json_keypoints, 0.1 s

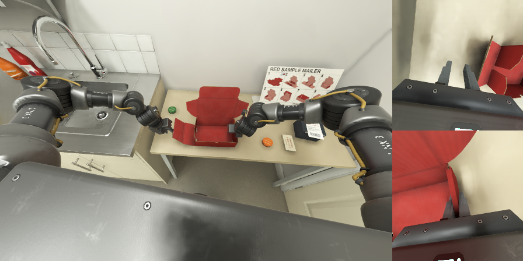R 578 -134 37, 47 7 -88, 14 -99 0, 9. L 497 242 50, 26 -24 -94, 14 -95 28, 29. Base. Camera 118 13 697, 53 10 -84, 18 -98 0
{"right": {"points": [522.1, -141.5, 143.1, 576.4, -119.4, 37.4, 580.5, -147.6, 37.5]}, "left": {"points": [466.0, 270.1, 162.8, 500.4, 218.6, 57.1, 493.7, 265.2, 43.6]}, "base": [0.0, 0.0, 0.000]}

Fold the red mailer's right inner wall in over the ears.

{"right": {"points": [522.5, -141.9, 140.5, 576.1, -122.0, 34.3, 579.6, -145.9, 34.4]}, "left": {"points": [467.3, 269.3, 162.7, 501.7, 217.9, 57.0, 494.9, 264.4, 43.5]}, "base": [-0.1, 0.0, 0.000]}
